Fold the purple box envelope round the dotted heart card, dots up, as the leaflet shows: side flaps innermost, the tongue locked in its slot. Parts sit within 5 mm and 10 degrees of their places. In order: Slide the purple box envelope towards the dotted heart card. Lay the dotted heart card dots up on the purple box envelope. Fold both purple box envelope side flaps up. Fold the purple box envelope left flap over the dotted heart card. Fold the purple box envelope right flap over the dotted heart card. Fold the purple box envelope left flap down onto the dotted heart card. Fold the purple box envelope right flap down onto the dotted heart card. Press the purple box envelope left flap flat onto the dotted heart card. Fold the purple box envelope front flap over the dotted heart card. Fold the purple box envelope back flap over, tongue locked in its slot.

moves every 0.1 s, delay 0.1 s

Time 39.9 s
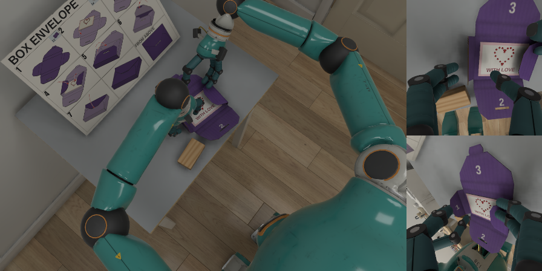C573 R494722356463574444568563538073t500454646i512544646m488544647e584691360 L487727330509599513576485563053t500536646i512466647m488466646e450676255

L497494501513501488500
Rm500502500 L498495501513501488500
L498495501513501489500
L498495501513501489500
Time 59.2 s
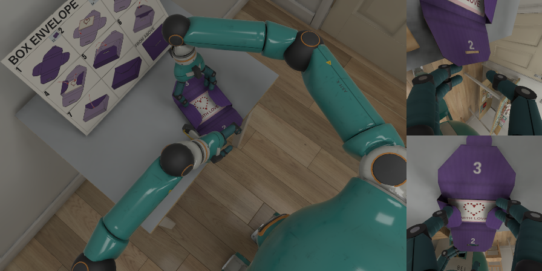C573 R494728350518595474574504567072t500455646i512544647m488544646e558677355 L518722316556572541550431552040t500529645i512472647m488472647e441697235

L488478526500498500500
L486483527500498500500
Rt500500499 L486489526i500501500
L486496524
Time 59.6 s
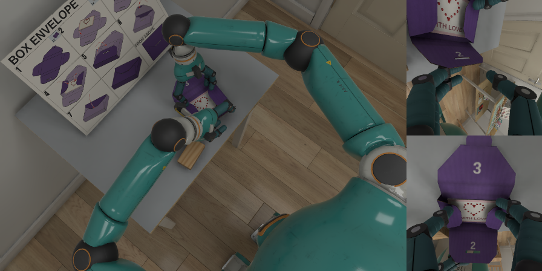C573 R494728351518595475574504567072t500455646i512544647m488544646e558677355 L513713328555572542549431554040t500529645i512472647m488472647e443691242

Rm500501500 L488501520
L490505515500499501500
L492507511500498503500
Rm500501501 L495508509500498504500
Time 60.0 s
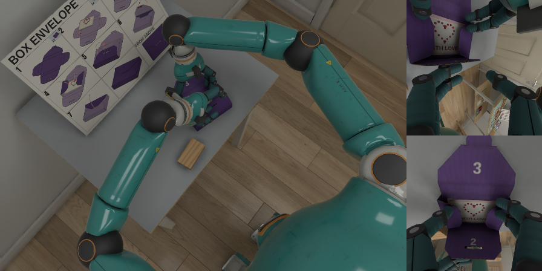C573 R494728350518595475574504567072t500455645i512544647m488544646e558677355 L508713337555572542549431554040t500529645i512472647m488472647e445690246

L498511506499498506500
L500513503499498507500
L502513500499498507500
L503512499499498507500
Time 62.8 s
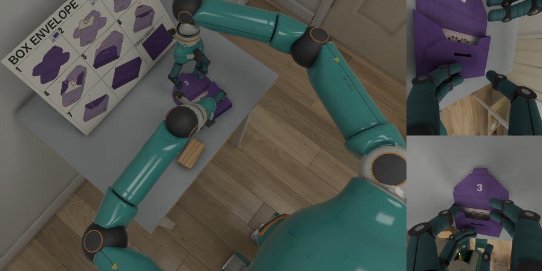C573 R487722360494595470574524563048t500467645i512532647m488532646e562676357 L507726339533581548560443556039t500529645i512472646m488474646e447689249

R486501520497504518500t500503500i500497500m500498500 Li500498501
R485505519496504518500t500512497i500489498m500490498 Lm500495502
R486509517497504517500t500495502i500502501m500502501
R489513514498503513500e507511501
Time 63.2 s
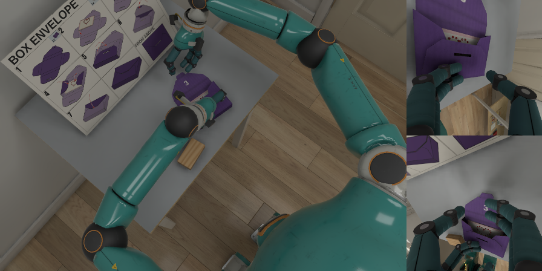C573 R480722368468588465568547556031t500477644i512524646m488525645e567680358 L507725339533581548560443556039t500529645i512472647m488474647e447689249

R493514510498502509500t500493502 Lm500494501
R497509505499501505500 Li500499500
hold
Ri500501500 Lm500493501
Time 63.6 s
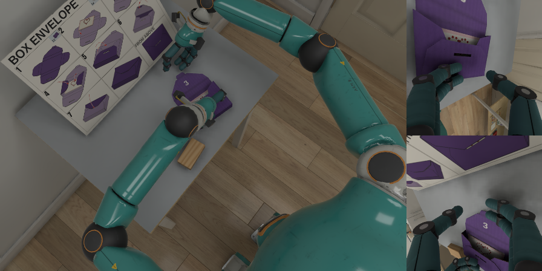C573 R476727372454581464562558552038t500472646i512527647m488527646e569685358 L507726339533581548560443556039t500529645i512472647m488474646e447689249

hold
R500501500
R500501497499501500500 L500505500m500492501
R500502492497502499500 L500507500
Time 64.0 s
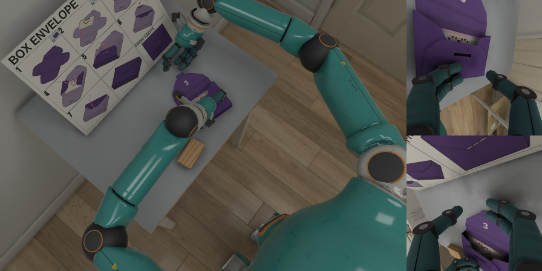C573 R476727372454581464562558552039t500471646i512528647m488527646e569685358 L507726340533581548560442556039t500529645i512472647m488474646e447689249

R501503489496502499500
R501504489496502499500 Li500499500m500491502
R500506493496501498500 Lm500490502
R500507497496500497500 Lm500489503
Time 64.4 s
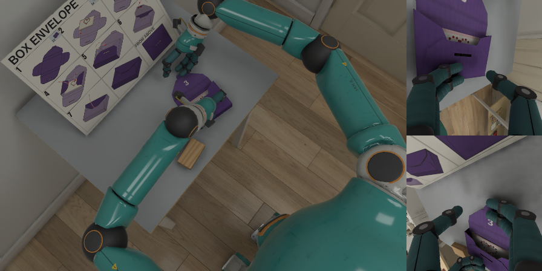C573 R477728368454580461565560547039t500471646i512528647m488527646e571686358 L507726339533581548560443556038t500529645i512473646m488475645e447689249

hold
Lm500488503
Li500498501m500487503
Rm500502501
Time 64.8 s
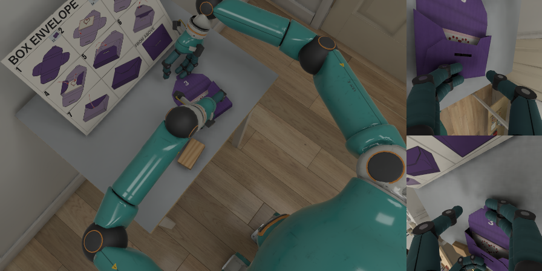C573 R477729367456580459566560546038t500471646i512526646m488527646e570687358 L507726339533581548560443556038t500529645i512473646m488475646e447689249

Ri500502501 Lm500486503
R501502498i500503501
R502502497 Lm500486503
R503502497500500501500 Lm500485503
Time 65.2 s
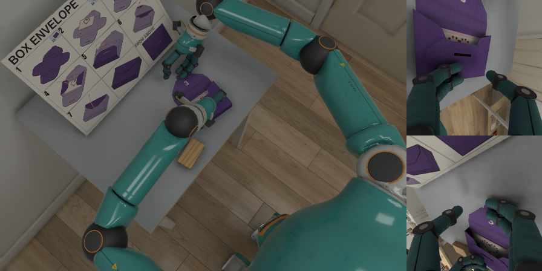C573 R477729367456580459566560546038t500471646i512527647m488527647e570687358 L507726339533581548560442556039t500529645i512472647m488474646e448689249

R503502497501500501500m500503501
R503502496503500502500i500503500 Li500499500m500484503
R503501495504500503500m500503500
R503501495504500503500i500503500
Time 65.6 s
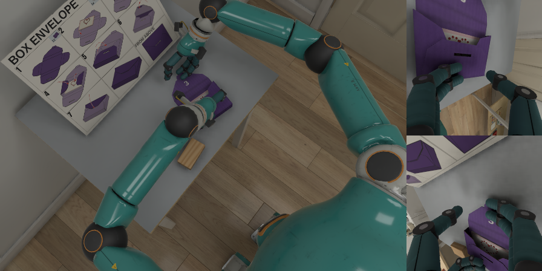C573 R478729366453580462564560548039t500471646i512527647m488527647e573687359 L508726339533581548560442556039t500529645i512472647m488474646e447689249

R503500496504500503500 L499507501m500483503
R503500497
R502500498499500499500m500501500
R500500500m500499500 Li500501500m500482502
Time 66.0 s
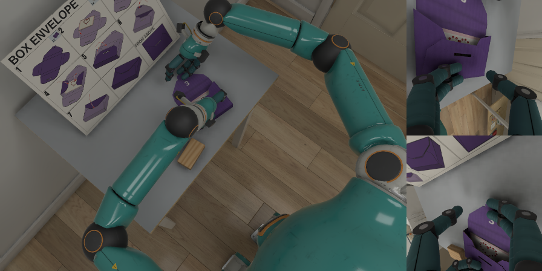C573 R478728365450580467561560551040t500471646i512528647m488529647e578688360 L508726339534581548560442556039t500529645i512472647m488474646e448689249

R498501502
R497503504497501498500
R496503505496501497500i500499500m500499500
R497503503496500497500 Lm500481502
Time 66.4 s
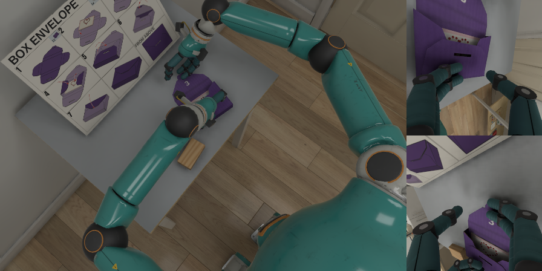C573 R478729366452580464563560549040t500471646i512530647m488528646e576688359 L508726339534581548560442556039t500529645i512472647m488474646e448689249

R499503501496499497500
R501502499i500499500
R502502497501500500500
R503501497504501503500 Lm500481503
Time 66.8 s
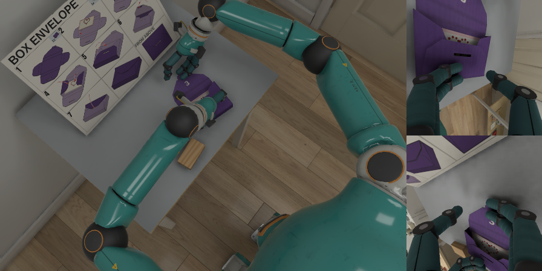C573 R477729366455580461565560547038t500471646i512527646m488527646e572688358 L508726339534581548560442556039t500529645i512472647m488473646e448689249

R503500497504501504500 Lm500480503
R503499497503500502500m500502501
R503498496
R503499495m500501500
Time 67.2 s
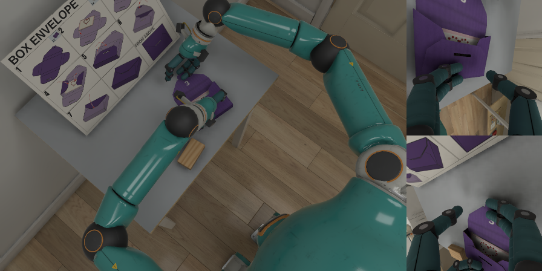C573 R478728365451580466562560551039t500471646i512527646m488528647e577688359 L508725339534581548560442556039t500529645i512472647m488473646e448689249

R503501495498500499500
R503503495i500503501 Lm500480502
R503504494
R503506494i500505502 Lm500479502
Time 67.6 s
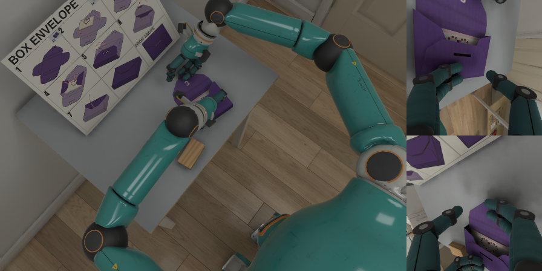C573 R480727364451580466562560550038t500471646i512524645m488528647e579688360 L508725339534581548560442556039t500529645i512472647m488473646e448689249

R502507495498500499500i500506502
R501508497497500499500i500508503
R500509498496500498500i500510503
R498508499495500496500i500511503
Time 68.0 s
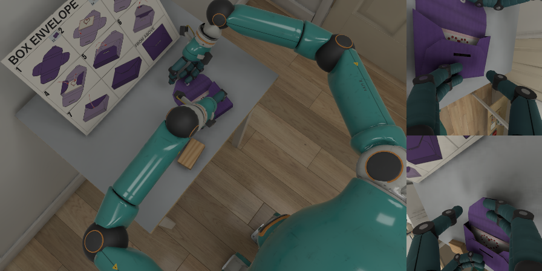C573 R481728362452580464563560549037t500471646i512524646m488528647e580688360 L508725339534581548560442556039t500529645i512472647m488473646e448689249

R498503501495499496500i500509501
R498501502499499500500
R498499503503500503500
R496496506502501502500i500508501 Lm500478502
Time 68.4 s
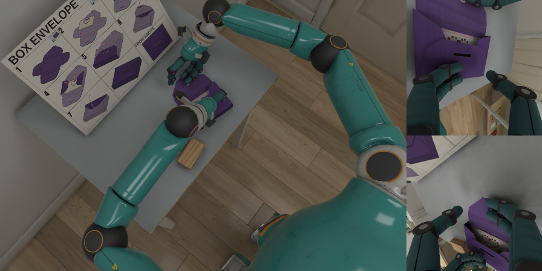C573 R480728362454580461564560548040t500471646i512528647m488528647e577688359 L508725339534581548560442556039t500529645i512472647m488473646e448689249

R494494508499500500500
R493494508i500501500
R493495510i500495499
R495497516502498501500i500494499
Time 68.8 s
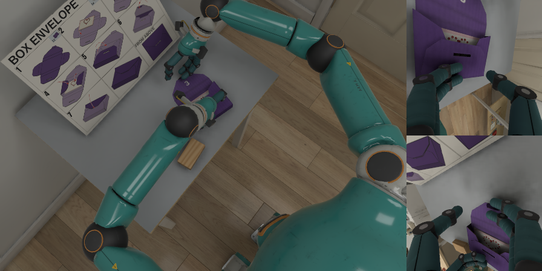C573 R478726365454580461564560548042t500471646i512534648m488528647e575687359 L508725339534581548560442556039t500529645i512472647m488473646e448689249

R496500520504497503500i500495499
R498504516
R500506511
R500504506
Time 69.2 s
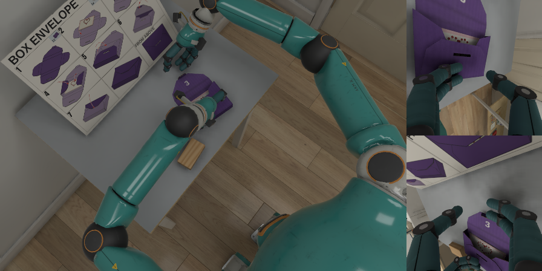C573 R477726372453580463561560551040t500471646i512528646m488528647e570686358 L508725340534581548560442556039t500529645i512472647m488473646e448689249

hold
hold
R497505494 Lm500478502
R495509488500501499500
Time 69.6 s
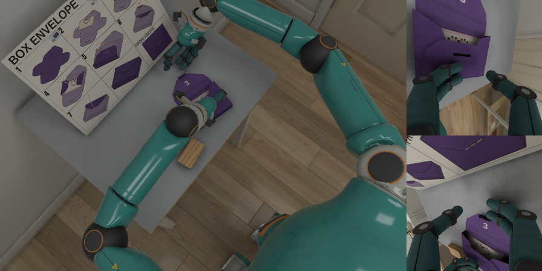C573 R477727373453580463561560551040t500471646i512528646m488528647e570686358 L508725340534581548560442556039t500529645i512472647m488473646e448689249

R498508489e506502501
R501504494500501500500
R503502496
R503501496 Lm500477502
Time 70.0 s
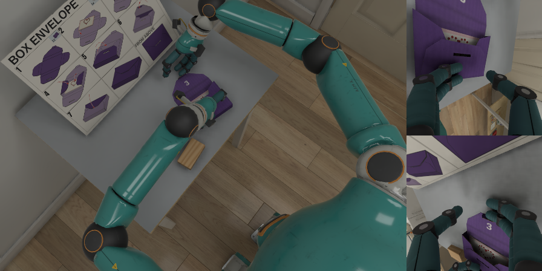C573 R476729369453580464562560551039t500471646i512528646m488527646e572687358 L508725340534581548560442556039t500529645i512472647m488472646e448689249

R502498497
R502495498
R502492497
R502491496
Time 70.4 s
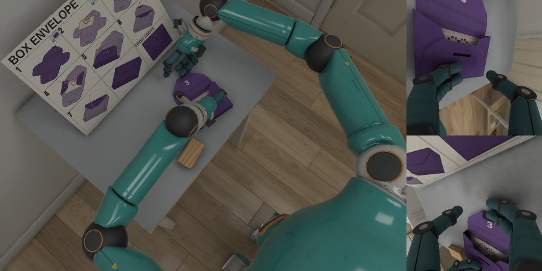C573 R477727368452580464562560551039t500471646i512528646m488528647e573687359 L508725340534581548560442556040t500529645i512472647m488472646e448689249

R503491495
R504491494
R505491493
R505492492
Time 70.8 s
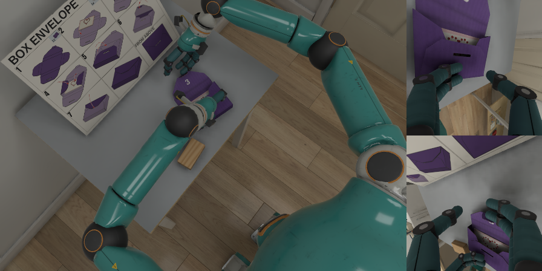C573 R478723367452580465562560551039t500471646i512528646m488527646e575685360 L508725339534581548560442556040t500529645i512472647m488472646e448689249

R506493490m500502501
R505495491m500503501
R501500498
R496507505
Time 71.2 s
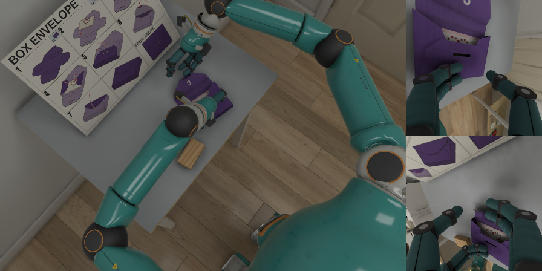C573 R480719364452580464562559551038t500471646i512528646m488526646e578683361 L508725339534581548560442556040t500529645i512472647m488472646e448689249

R493511508
R493512509m500504501 Lm500478503
R494512512
R496512514
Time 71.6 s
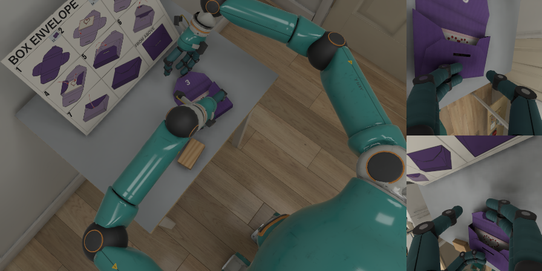C573 R478723367453580464562560551040t500471646i512528646m488529647e574685360 L508725339534581548560442556040t500529645i512472647m488472647e448689249

R500512510m500499500
R504513506
R504509503
Lm500478502
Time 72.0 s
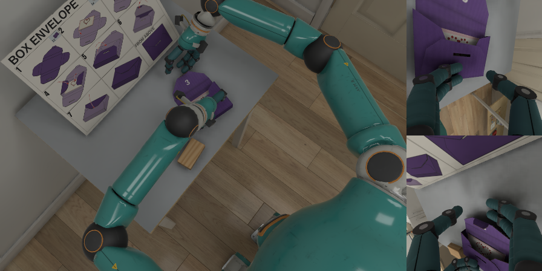C573 R478729371453580464562560551040t500471646i512528646m488529647e572687359 L508725339534581548560442556040t500529645i512472647m488472647e448689249

hold
hold
R505502491500497500500
R511502483499495500500
R511501485
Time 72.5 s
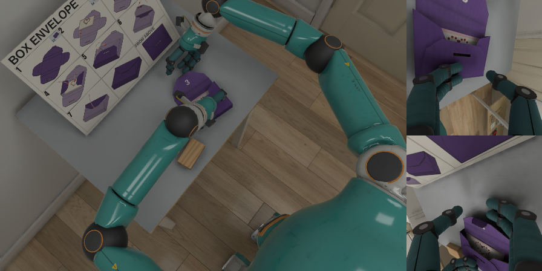C573 R479729369453580463561560552040t500471646i512528646m488529647e574688359 L508725339534581548560442556040t500529645i512472647m488472647e448689249

R507498490
R504495493500500500500m500499500e509495502
R503492495m500499499
R504489494499499501500
